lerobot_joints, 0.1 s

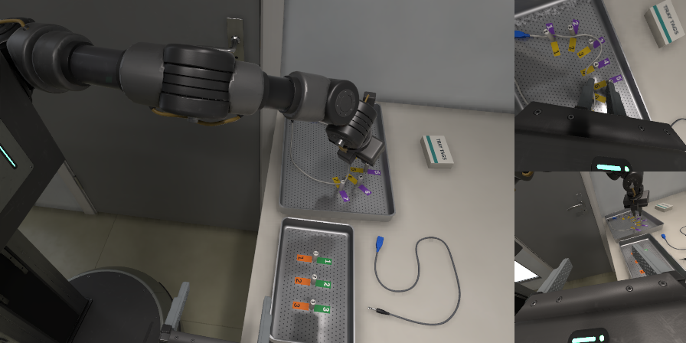R joints 64 34 -51 97 -55 27 -116, 534 -41 203, -10 96 -27, 99 8 -6, 110. L joints 103 -14 132 65 26 29 84, 714 404 64, 21 43 -88, 89 -45 -1, 22. Torso joints 707. Camera 630 -228 773, -15 59 -79, 97 24 0
{"right_j1.pos": 64.4, "right_j2.pos": 34.4, "right_j3.pos": -51.2, "right_j4.pos": 97.4, "right_j5.pos": -55.1, "right_j6.pos": 26.9, "right_j7.pos": -116.4, "right_grip.pos": 100, "left_j1.pos": 103.3, "left_j2.pos": -14.3, "left_j3.pos": 132.4, "left_j4.pos": 64.9, "left_j5.pos": 26.2, "left_j6.pos": 29.2, "left_j7.pos": 83.8, "left_grip.pos": 20, "t1.pos": 707.0}

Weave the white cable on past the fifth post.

{"right_j1.pos": 64.4, "right_j2.pos": 34.4, "right_j3.pos": -51.3, "right_j4.pos": 97.4, "right_j5.pos": -55.0, "right_j6.pos": 26.8, "right_j7.pos": -116.4, "right_grip.pos": 100, "left_j1.pos": 105.0, "left_j2.pos": -13.5, "left_j3.pos": 132.2, "left_j4.pos": 65.1, "left_j5.pos": 36.3, "left_j6.pos": 29.3, "left_j7.pos": 85.2, "left_grip.pos": 20, "t1.pos": 707.2}
